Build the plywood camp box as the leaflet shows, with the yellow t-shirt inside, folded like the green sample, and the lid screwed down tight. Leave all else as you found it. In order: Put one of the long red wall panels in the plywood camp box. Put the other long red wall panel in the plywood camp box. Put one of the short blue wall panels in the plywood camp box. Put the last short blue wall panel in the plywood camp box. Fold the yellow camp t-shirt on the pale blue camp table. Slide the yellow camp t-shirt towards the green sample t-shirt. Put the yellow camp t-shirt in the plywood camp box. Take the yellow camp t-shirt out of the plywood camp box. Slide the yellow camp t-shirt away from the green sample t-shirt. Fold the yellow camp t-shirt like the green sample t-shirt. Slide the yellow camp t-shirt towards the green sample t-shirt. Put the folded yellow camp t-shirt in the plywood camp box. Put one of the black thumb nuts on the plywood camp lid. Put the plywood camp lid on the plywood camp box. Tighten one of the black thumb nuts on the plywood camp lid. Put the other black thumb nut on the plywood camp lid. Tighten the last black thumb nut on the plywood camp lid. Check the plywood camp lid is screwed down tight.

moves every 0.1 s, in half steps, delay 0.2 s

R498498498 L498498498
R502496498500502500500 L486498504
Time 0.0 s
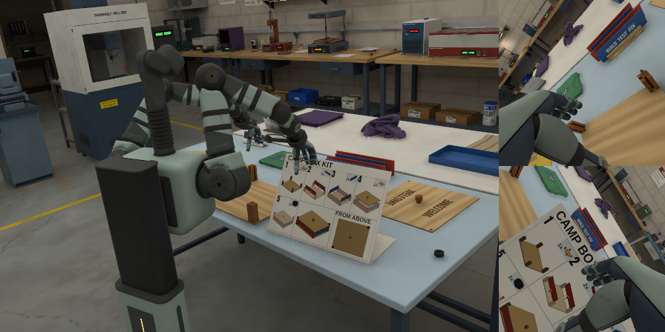C520 R531635607500600501551500586081t513490603i518589604m503590605r489590602e466549573 L491635681500600500448500415081t513510603i518411604m503411605r489410602e414566644

R508492497500506500500 L469500510
R515486494500510500500 L446500519
R521480491500512498500 L425498527
R525478491500514498500 L413498531
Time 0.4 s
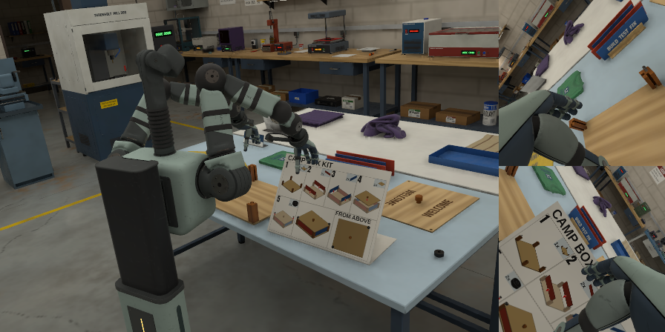C520 R533634607499600501554500584081t513490603i518589604m503590605r489590602e466549573 L487635683500600500448500414081t513510603i518411604m503411605r489410602e412565645

R527476491500516500500 L409498531
R527480489500516500500 L411500531
R529482487500514500500 L413500531
R528484483500514500500 L415500530
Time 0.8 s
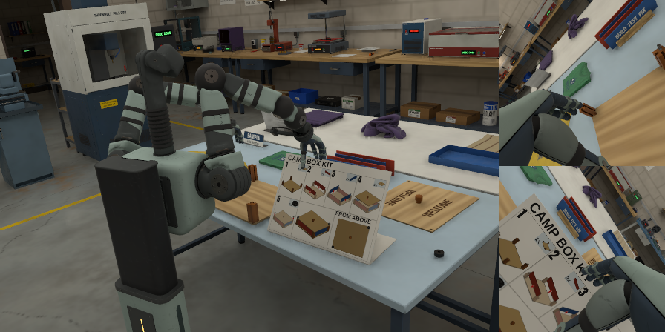C520 R539630605500600500563500578081t513490603i518589604m503590605r489590602e466549573 L469635690500600500448501414081t513510603i518411604m503411605r489410602e396563649

R528488481500516498500 L415500528e423510513
R526490479500516498500 L412500525e421514512
R525492475500516500500 L408500523e420516504
R525494473500516500500 L410500519e421518497
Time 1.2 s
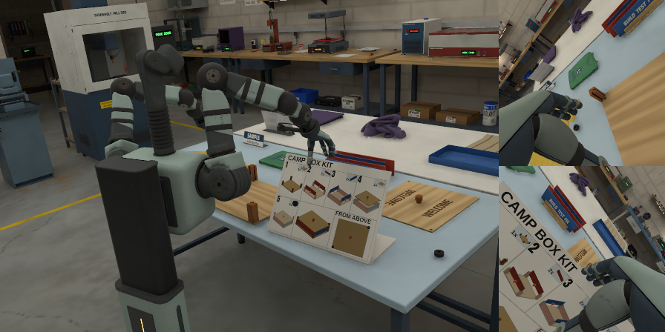C520 R545627601500600500571500570081t513490603i518589604m503590605r489590602e468549573 L451636696500600500448500415081t513510603i518411604m503411605r489410602e379563652

R525494473500514500500 L411500513500498500500e421520493
R527494471500514500500 L410502507e422522489
R527496471500516500500 L410502503500496502500e420532489
R527496471500516498500 L407504499e415554496
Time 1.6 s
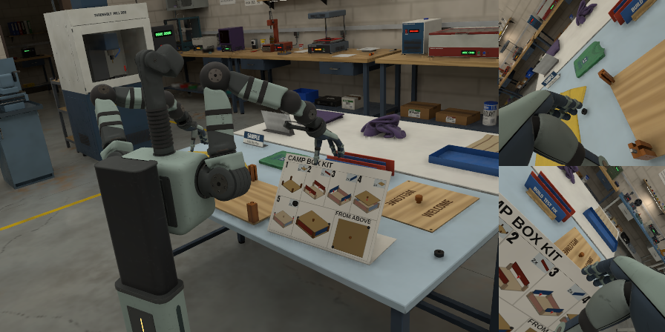C520 R551625596500600500579500562081t513490603i518589604m503590605r489590602e470549572 L431636700501600500449501414081t513510603i518411604m503411605r489410602e360567652

R525496473500516498500 L409504495498496500500e411576501
R525496473500514500500 L410504491498496500500e416590502
R525494473500514500500 L410504491e427594499
R523496473500514500500e513502509 L420504491500498502500e443582493
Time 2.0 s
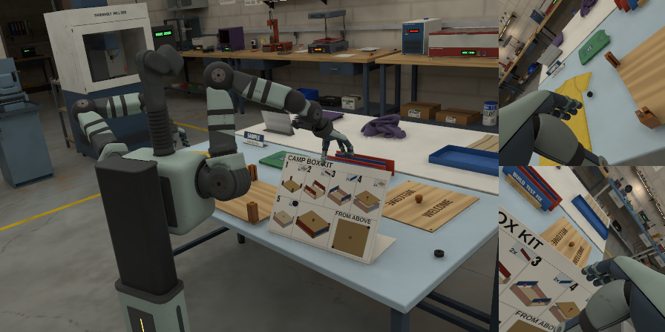C520 R557625590500600500585500552081t513490603i518589604m503590605r489590602e473549572 L411637700501600500451500413081t513510603i518411604m503411605r489410602e341579650

R518498480500510500500e510506515 L439502493e463564494
R512500486500506500500e508504513 L465500494500498502500
L488500497
L500498498
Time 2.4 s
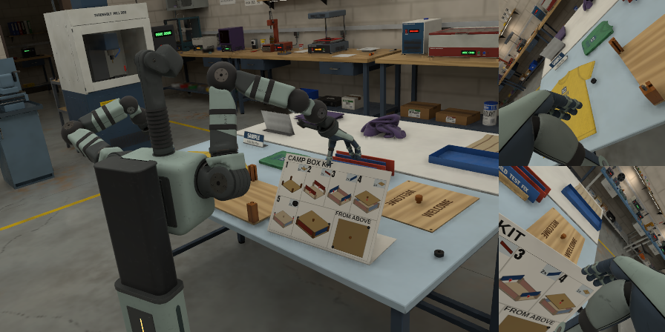C520 R561624586500600500590500544081t513490603i518589604m503590605r489590602e476549573 L395638699500600500452500412081t513510603i518411604m503411605r489410602e328597649

hold
hold
hold
R500498498 L500498496
R500498496 L500496496
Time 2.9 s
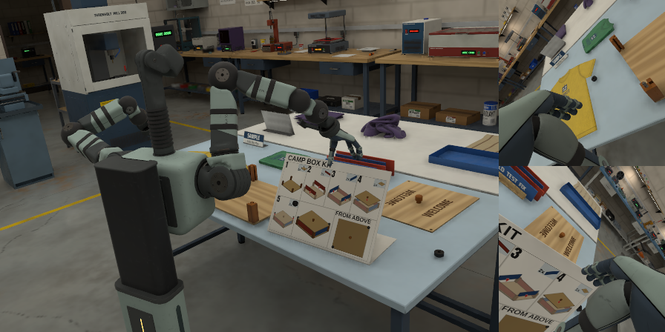C520 R561624586500600500590500544081t513490603i518589604m503590605r489590602e476549574 L395638699500600500453500412081t513510603i518411604m503411605r489410602e327599649

L500494496
hold
L502498496
hold
B500500502
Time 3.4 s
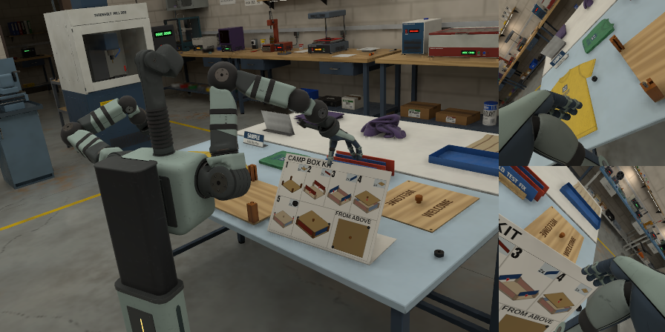C520 R561624585500600500590500544081t513490603i518589604m503590605r489590602e476549574 L395638699500600500453500412081t513510603i518411604m503411605r489410602e327598649

B500500512
B500500529
B500500545
B500500556
B500500559
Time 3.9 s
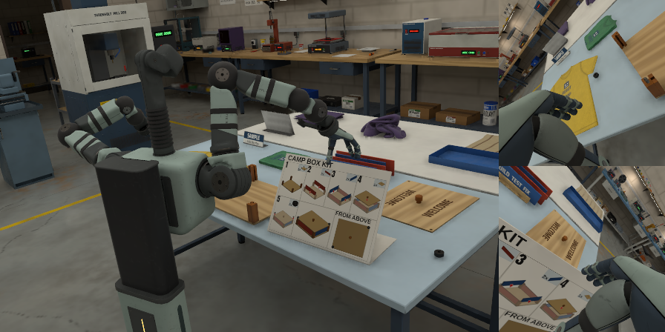C520 R560624591500600500588500547081t513490603i518589604m503590605r489590602e476549576 L390638698499600500456500410081t513510603i518411604m503411605r489410602e324598645

B500500554
B500500542
B500500525
B501500509
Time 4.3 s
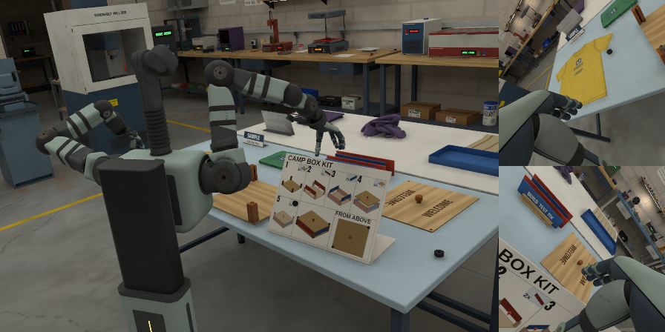C520 R553624615500600500579500561081t513490603i518589604m503590605r489590602e472549585 L366638691500600500472500404081t513510603i518411604m503411605r489410602e311598628

B506502500
B514504498
B523505500
B531507500
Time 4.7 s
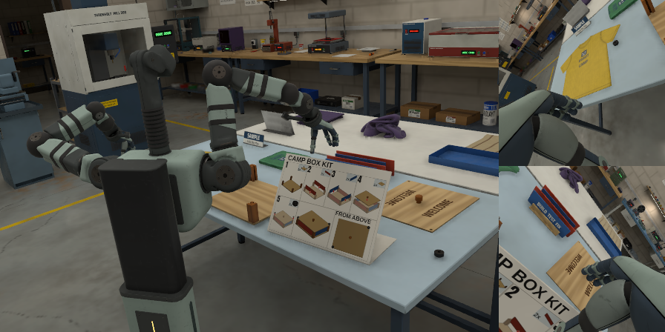C520 R551624621500600500576500565081t513490603i518589604m503590605r489590602e471549589 L361637689500600500476500403081t513510603i518411604m503411605r489410602e308598624

B538509500
B544511500
B548512500
B553513500
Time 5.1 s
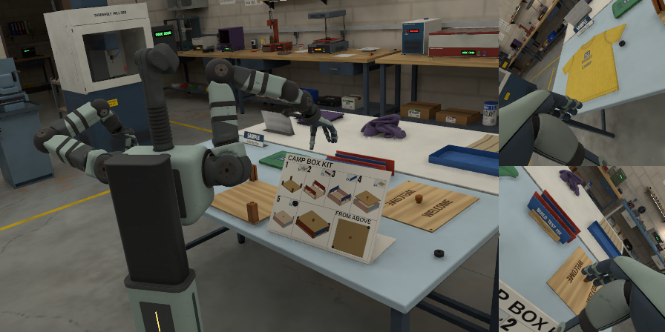C520 R551624634500600500576500565081t513490603i518589604m503590605r489590602e472549601 L362638702500600500476500403081t513510603i518411604m503411605r489410602e309598637

B556513500
B558514500
B559514500
B560514500
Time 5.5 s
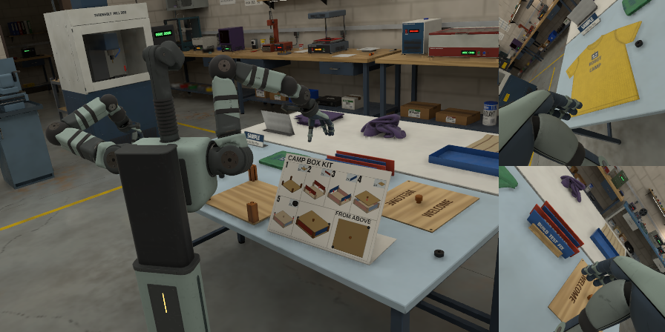C520 R552624657500600500576500565081t513490603i518589604m503590605r489590602e473549625 L363638726500600500476500403081t513510603i518411604m503411605r489410602e310598660

B559514500
B556514500
B554513500
B549512500
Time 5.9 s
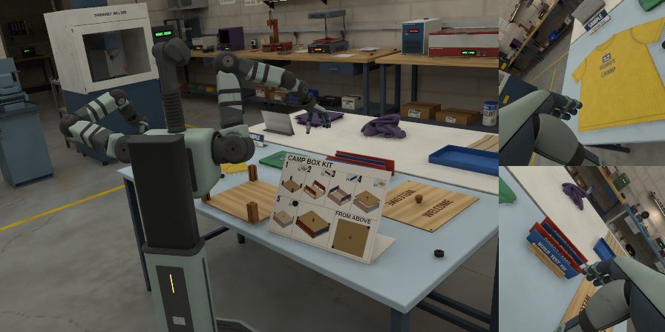C520 R554624684500600500576500565081t513490603i518589604m503590605r489590602e475549651 L365638753500600500476499403081t513510603i518411604m503411605r489410602e311598687

B545511500
B539509500
B532508500
B525506500
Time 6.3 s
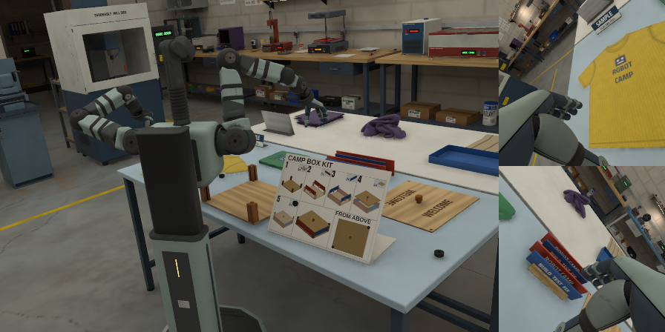C520 R555624707500600500576500565081t513490603i518589604m503590605r489590602e476549674 L366638775500600500476500403081t513510603i518411604m503411605r489410602e312598710

B517504500
B509502500
hold
hold
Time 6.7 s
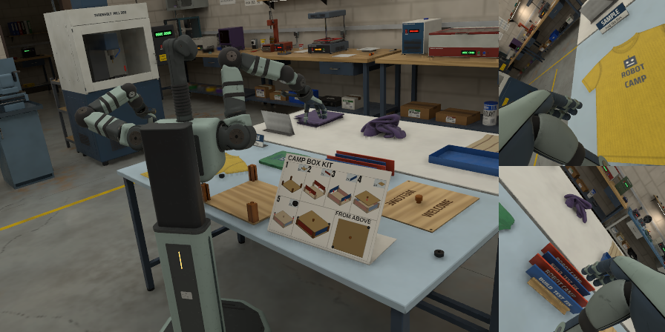C520 R556624719500600500576500565081t513490603i518589604m503590605r489590602e476549685 L366638787500600500476499403081t513510603i518411604m503411605r489410602e313599721

R512506501t500502501i500498501m500498500r500498500
R526514513500498500500t500505501i500495501m500495500r500495500
R541524523t500508501i500492501m500492500r500492500
R552530528500498500500t500510500i500491500m500490500r500490500
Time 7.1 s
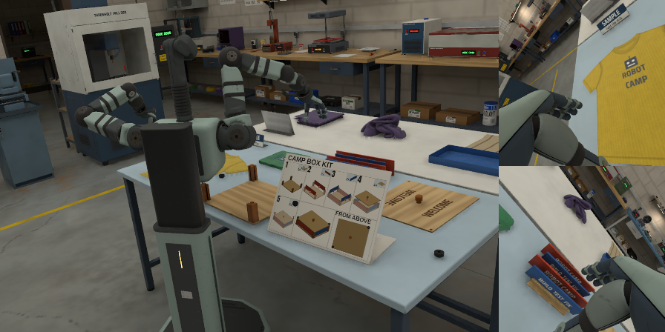C520 R556624719500600500576500565081t513490603i518589604m503589605r489589602e477549686 L366637787500600500476500403081t513510603i518411604m503411605r489410602e313598722

R555530526500498500500t500510500i500490500m500489500r500489500
R555528522502498500500t500511500i500490500m500489500r500489500
R553528522502496500500t500511500i500489500m500489500r500489500
R553530524t500511500i500489500m500489500r500489500
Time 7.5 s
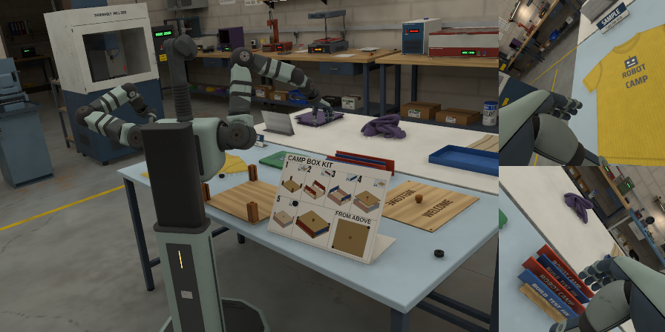C520 R567630725500600499575501566064t513501604i518577605m503578605r490578602e489552691 L367638788500600500476499403081t513510603i518411604m503411605r489410602e313598722

R554530528t500511500i500489500m500489500r500489500
R554530528500498500500t500504500i500499500m500495500r500495500
R553528526502496500500t500509499i500495499m500498499r500495500
R553528524t500499500i500498500m500499500r500498500
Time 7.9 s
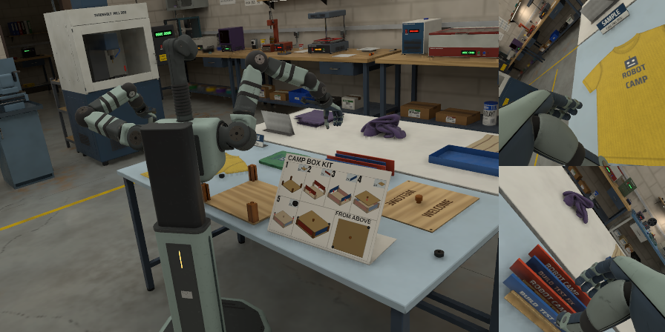C520 R578637730500600500574501567038t513514604i518564605m503564605r490564602e502557695 L367638787500600500476500403081t513510603i518411604m503411605r489410602e313598722

R553528524502498500500t500501500i500495500m500496500r500497500
R553530524500498500500t500501500i500499500m500500501r500498500
R553530526500498498500t501516496i500492498m500496499
R553530526502498498500t500501500i500499500m500499500
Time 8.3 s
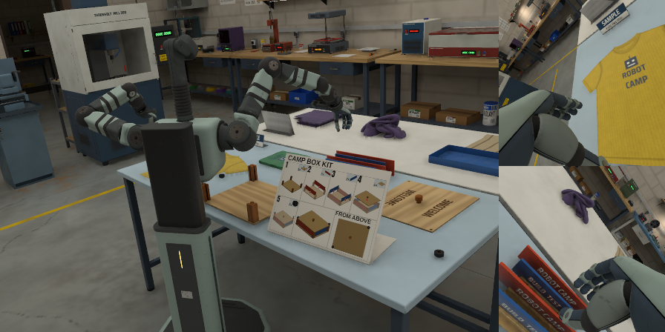C520 R590643736499600500572500569031t513517604i518560605m503561605r490560602e515565697 L367638787500600500476500403081t513510603i518411604m503411605r489410602e313598722

R551528526502498500500t500499500
R553528526500498500500t501507498i500495499m500496499
R551530526500496500500t500498501i500501500m500499500
R549534524t500503500i500498500m500498500
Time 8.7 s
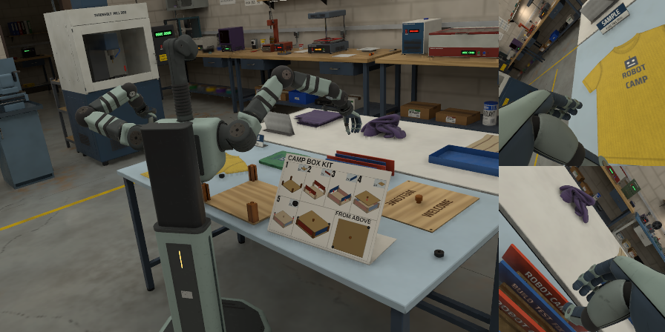C520 R602650742500600500571500570023t513523604i518557605m503559605r490559602e526575699 L367638787500600500476500403081t513510603i518411604m503411605r489410602e313598722

R543540519502498500500t499494502i500504501m500501501
R534550516
R522558512
R513560507
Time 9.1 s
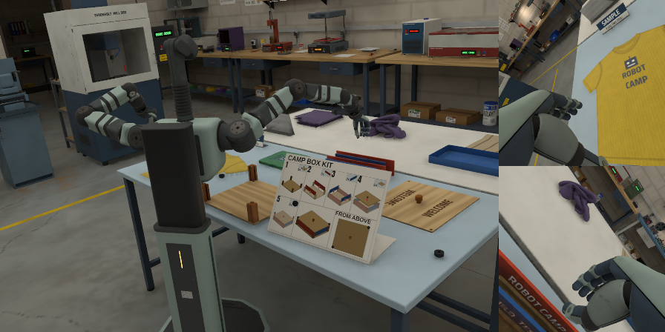C520 R613658748499600499570501572019t513524604i518556605m503557605r490559602e537590698 L367638787500600500476500403081t513510603i518411604m503411605r489410602e313598722

R506548503
R504536502
hold
R500504498
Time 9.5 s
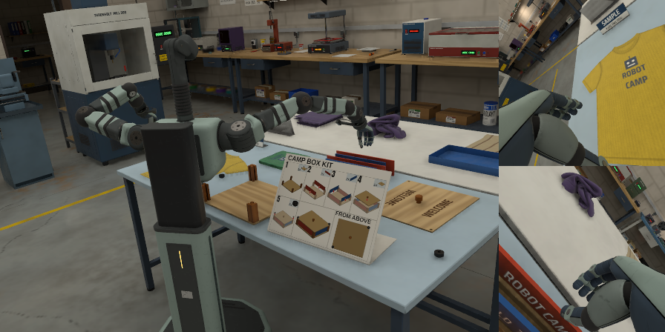C520 R616670750499600500569501572024t512521605i518558605m503558605r490558602e541602698 L367638787500600500476500403081t513510603i518411604m503411605r489410602e313598722

R498498498
hold
hold
hold
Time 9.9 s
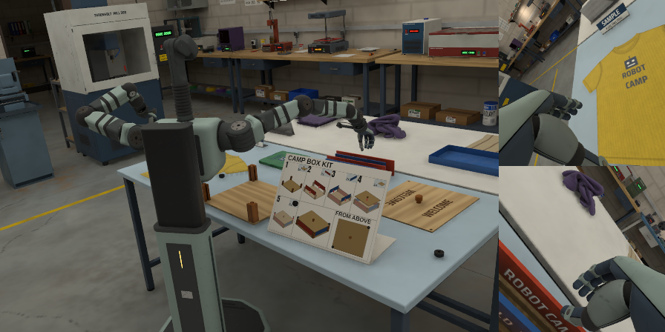C520 R617673750500600500569500572024t512521605i518558605m503558605r490558602e542604698 L367638787500600500476500403081t513510603i518411604m503411605r489410602e313598722

hold
hold
R496498498
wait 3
R498506498
R498516498
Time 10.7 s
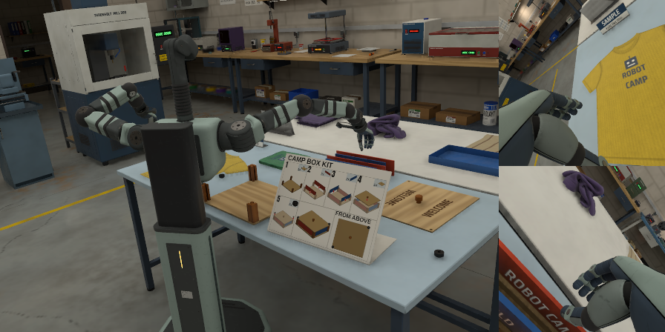C520 R617673751500600500569500572024t512521605i518558605m503558605r490558602e542604699 L367638787500600500476500403081t513510603i518411604m503411605r489410602e313598722

R498526496
R498534496
R498538496
R500536496
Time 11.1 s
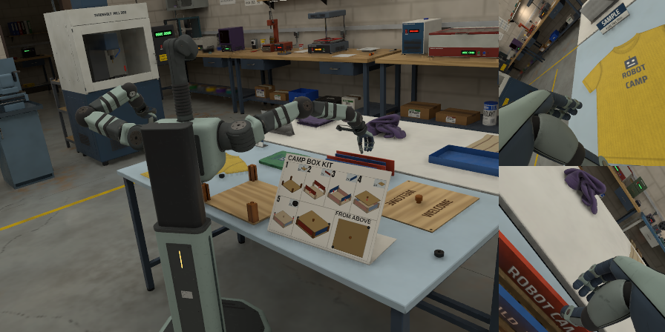C520 R616677750500600500569500572024t512521605i518558605m503558605r490558602e542606699 L367638787500600500476500403081t513510603i518411604m503411605r489410602e313598722

R500530496
R498520496502500498500
R498508498
hold
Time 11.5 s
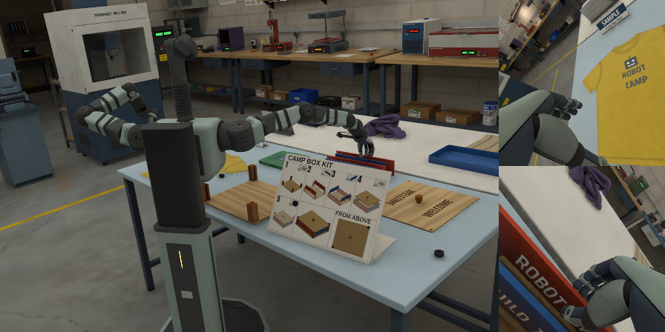C520 R617685750500600500569500572024t512521605i518558605m503558605r490558602e543612699 L367638787500600500476500403081t513510603i518411604m503411605r489410602e313598722

R498498498
hold
Rt500503500i500499500m500498500r500498500
Rt500506500i500495500m500495500r500495500
Rt500506500m500494500r500495500
Rt500505500i500495500m500494500r500495500
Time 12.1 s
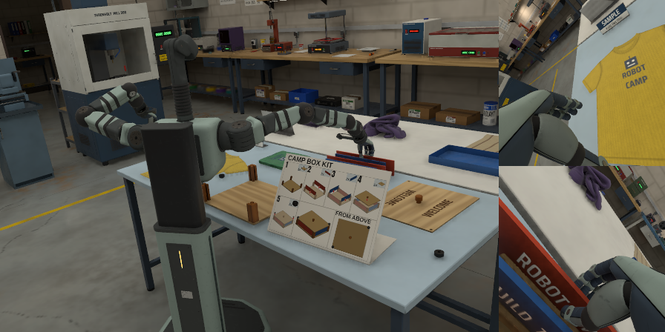C520 R617685750500600500569499572024t512521605i518558605m503557605r490558602e543612699 L367638787500600500476500403081t513510603i518411604m503411605r489410602e313598722

Rt500505500i500495500m500494500r500495500
Rt500505500i500495500m500494500r500495500
Rt500505500i500495500m500494500r500495500
Rt500505500i500495500m500494500r500494500
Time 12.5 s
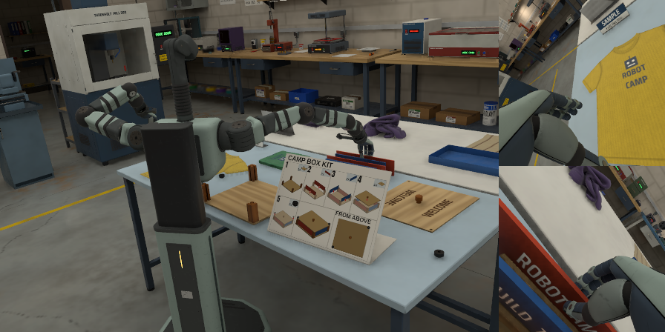C520 R617685750500600500569499572010t513528605i518552605m503550606r490552602e543612699 L367638787500600500476500403081t513510603i518411604m503411605r489410602e313598722

Rt500500499i500495500m500499499r500494500
Rt500500499i500494500r500495500
Rt501516494i499493497m500494497r500497499
Rt504531487i499488494m501490496r501496498
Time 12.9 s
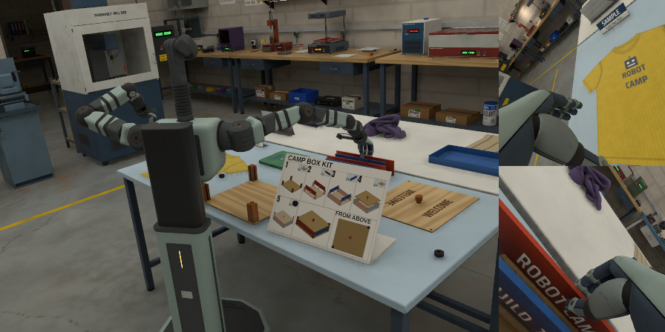C520 R617685750500600501569499572003t512530605i518546606m503546606r489546603e543612699 L367638787500600500476500403081t513510603i518411604m503411605r489410602e313598722

Rt506539478i499483489m501488494r501494497
Rt505537479i499482490r501494497
hold
Rt505535479m499488493
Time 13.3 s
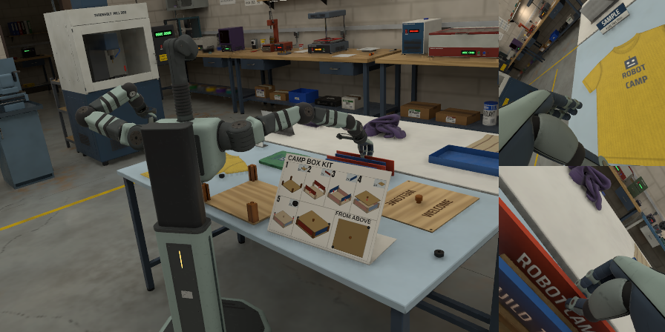C520 R617685750500600500569499572000t513532605i517545605m504545606r489545603e543612699 L367638787500600500476500403081t513510603i518411604m503411605r489410602e313598722

hold
R498496498
R498488498
R498476498
R498462498
R498452498
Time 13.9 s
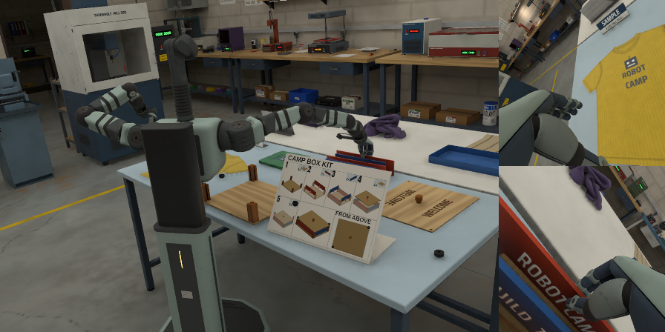C520 R617685750500600500569499572000t513533605i517545605m505545605r489545603e543612699 L367638787500600500476500403081t513510603i518411604m503411605r489410602e313598722

R496446498498502500500
R498446498
R498450498t502533480i499479489m499488493r500498499
R498450498
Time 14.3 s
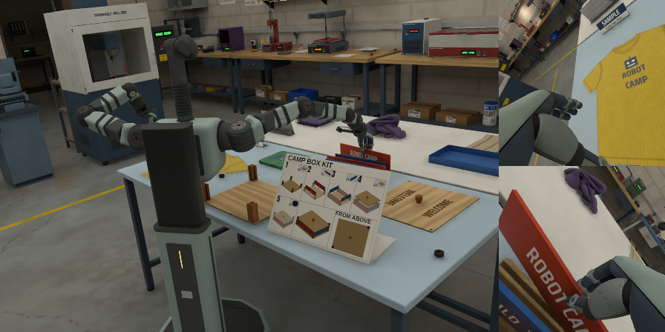C520 R617676750500600500569500572000t515534604i517547605m505544605r490542601e542605699 L367638787500600500476500403081t513510603i518411604m503411605r489410602e313598722

R498450498
R498450498500500502500
R498460498
R498470498
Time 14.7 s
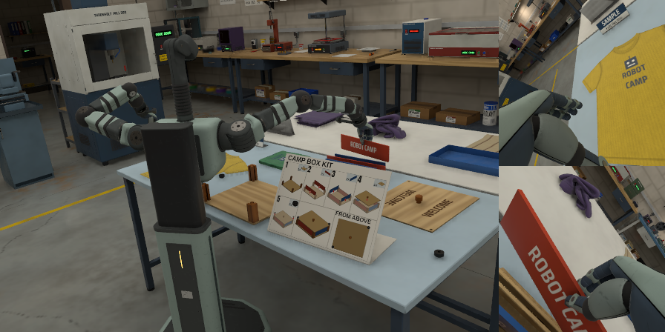C520 R617665750500600500570500572000t515534604i518547605m505544605r489541601e541599698 L367638787500600500476500403081t513510603i518411604m503411605r489410602e313598722

R498484498
R498494498
hold
hold
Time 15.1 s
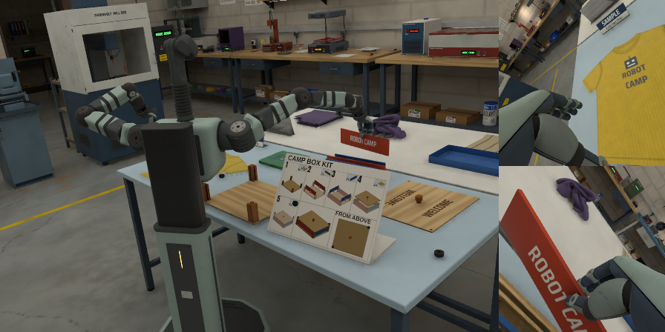C520 R617659750499600500570501572000t515534604i518547605m505544605r489541601e540596697 L367638787500600500476500403081t513510603i518411604m503411605r489410602e313598722

Rt501533481m499487493 B498502500
B488508500
B475517500
B463525500
B456530501
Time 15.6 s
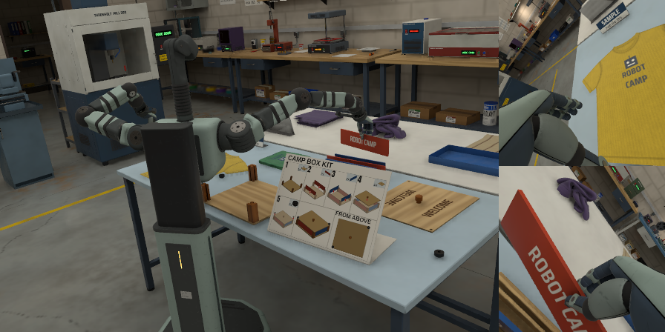C520 R616660750499600499570501572000t515533604i518547605m504544605r489541601e539596696 L366638787499600499476499403081t513510603i518411604m503411605r489410602e311598720

B453532501
Rt500533481 B455530500
B460526500
R506506503500500500500 B470520500
